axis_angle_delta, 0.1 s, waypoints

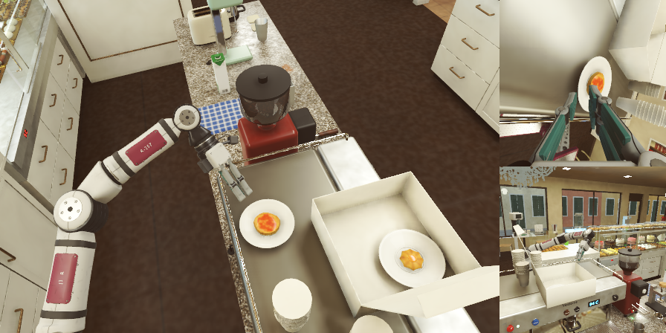R 499 -499 62, -61 -36 -71, -62 -34 70, 20. Camera -39 -464 827, 62 -8 -78, -25 -96 -10

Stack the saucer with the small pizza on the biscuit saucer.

position: 0.4 0.5 -0.6; rotation: 0.69 -0.15 -0.71 0.7
